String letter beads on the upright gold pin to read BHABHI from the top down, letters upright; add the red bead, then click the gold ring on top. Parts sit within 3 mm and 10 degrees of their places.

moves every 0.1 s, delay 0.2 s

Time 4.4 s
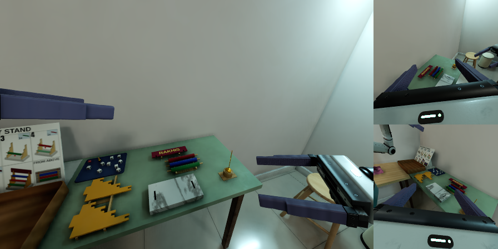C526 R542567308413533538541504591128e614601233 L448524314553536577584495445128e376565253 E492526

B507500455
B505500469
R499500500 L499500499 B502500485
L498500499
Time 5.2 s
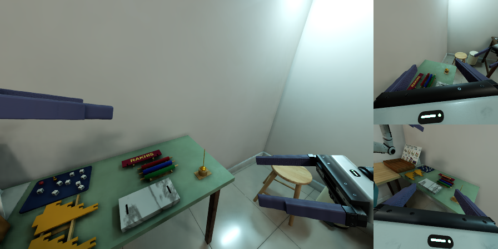C526 R542567308413533538541504591128e614601233 L447524314553536577584495445128e376565253 E492526

R500501500 L500501500
R500507500e500507500 L500507500e500507500
R500515500e500515500 L500515500e500515500
R500521500e499521499 L500522500e500521499
R500525500e497523497 L500525500e499525497
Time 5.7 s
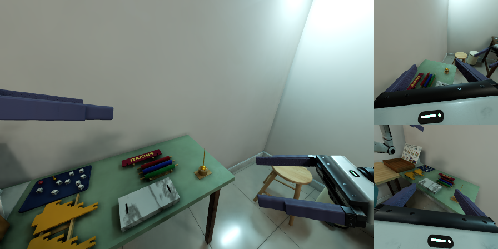C526 R542568308413533538541504591128e613601233 L447525314553536577584495445128e375566253 E492526

R500524500e498522497 L500524500e500524498
R500521500e500520499 L500520500e500520499
R500519500e501520500 L500519500e500519500
R500519500e501520501 L500519500e500519501
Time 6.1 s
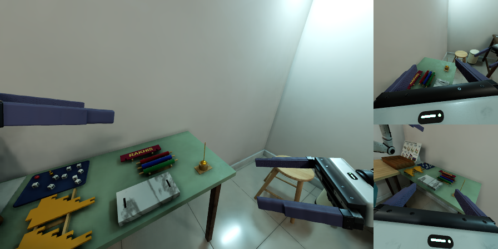C526 R542569308413533538541504591128e613602232 L447526314553536577584495445128e375567252 E492526

R500515500e503518504 L500515500e501516503
R500507500e504511505 L500508500e501508504
hold
R500500500
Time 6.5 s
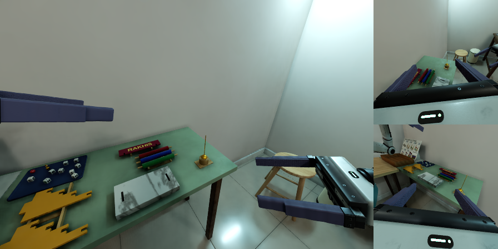C526 R542567308413532538541504591128e614601233 L447524314553536577584495445128e375565253 E492526

L500500500
hold
E501500
E514504
